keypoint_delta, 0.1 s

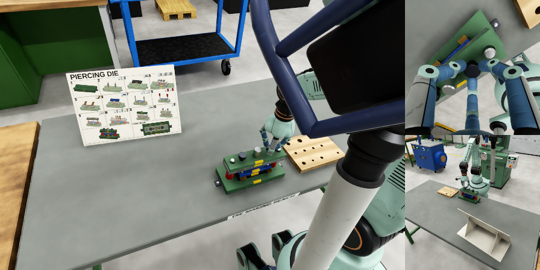R 265 610 527, -1 100 1, 62 1 -78, 23, tips 0 -20 146, 16 10 146, -17 10 146. Base. Camera 759, 2 73 69, 100 -3 0

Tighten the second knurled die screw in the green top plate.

R499500500509500488491500512t500508496i489497495m510491494 B500500500
